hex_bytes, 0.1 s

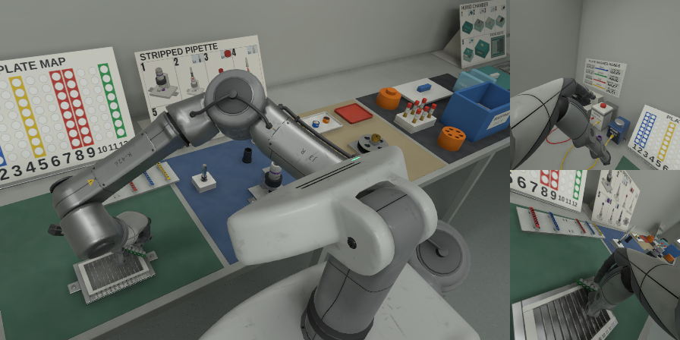R -202 741 553, 0 100 5, 31 -5 95, 10, tips 17 32 122, 18 70 124, 7 47 77, -11 44 68. L -422 374 372, -28 62 73, 95 31 9, 104, tips 9 10 133, 25 -112 135, 6 -113 135, -11 -113 131. Base. Camera 765, 7 65 76, 99 -11 0

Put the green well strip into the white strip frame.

8018027DA800800800E6A800800800800800800800800800800800800800800800800800800000800800800800800800800800800800800800800800800
